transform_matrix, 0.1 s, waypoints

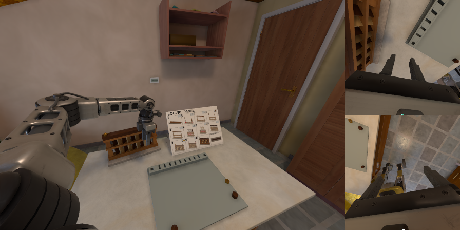R 320 -220 411, 0 0 -100, 0 -100 0, 110. L 411 483 202, -9 6 -99, -28 -96 -4, 38. Base. Head 39 25. Camera 111 58 584, 70 57 -42, 63 -78 0
right matrix: 1.000 0.000 0.000 0.320 0.000 -1.000 0.001 -0.220 0.000 -0.001 -1.000 0.411; gripper: 0.110
left matrix: 0.956 -0.281 -0.086 0.411 -0.276 -0.959 0.064 0.483 -0.100 -0.038 -0.994 0.202; gripper: 0.038
base: 0.000 0.000 0.000
head: 0.681 0.435

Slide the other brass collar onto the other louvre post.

right matrix: 1.000 0.000 0.000 0.320 0.000 -1.000 0.002 -0.219 0.000 -0.002 -1.000 0.412
left matrix: 0.974 -0.228 0.016 0.456 -0.228 -0.973 0.038 0.393 0.007 -0.040 -0.999 0.179
base: 0.000 0.000 0.001
head: 0.677 0.437
